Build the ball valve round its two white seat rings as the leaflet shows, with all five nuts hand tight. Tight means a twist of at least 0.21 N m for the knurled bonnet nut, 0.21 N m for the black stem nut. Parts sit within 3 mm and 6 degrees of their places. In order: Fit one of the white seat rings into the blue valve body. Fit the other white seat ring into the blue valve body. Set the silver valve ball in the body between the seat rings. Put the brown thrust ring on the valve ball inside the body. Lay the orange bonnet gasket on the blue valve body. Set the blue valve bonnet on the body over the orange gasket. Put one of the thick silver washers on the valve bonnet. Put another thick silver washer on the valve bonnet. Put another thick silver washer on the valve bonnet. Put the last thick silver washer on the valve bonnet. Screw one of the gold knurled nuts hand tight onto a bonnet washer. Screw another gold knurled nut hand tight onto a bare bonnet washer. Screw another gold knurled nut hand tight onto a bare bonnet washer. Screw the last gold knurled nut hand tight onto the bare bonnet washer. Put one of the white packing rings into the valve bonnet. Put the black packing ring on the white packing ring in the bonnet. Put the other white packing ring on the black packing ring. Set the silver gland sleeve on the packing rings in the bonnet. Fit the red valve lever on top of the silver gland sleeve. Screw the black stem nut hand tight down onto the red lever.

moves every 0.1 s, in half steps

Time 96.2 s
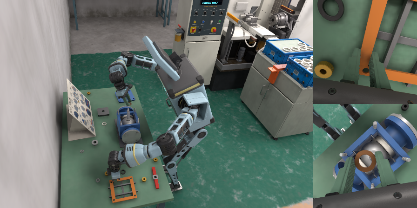C539 R478771576541590490476500403034e464730657 L467838465500600501527501404016e539755472

hold
hold
hold
R500522500
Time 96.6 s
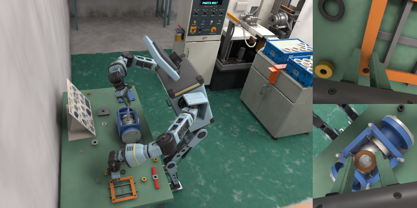C539 R477770574541591490476500403034e464730656 L467838465500600501527501404016e539755472

R500544500
R500556500
R499556502e495522503
R501552503e496518505
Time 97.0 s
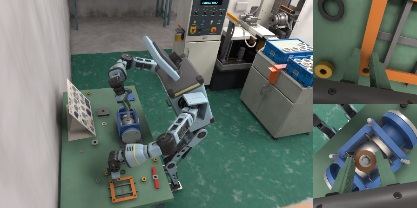C539 R477780574541590490476500403034e463735656 L467838465500600501527500404016e539755472

R500548500
R500550500
R500550500
R499542502
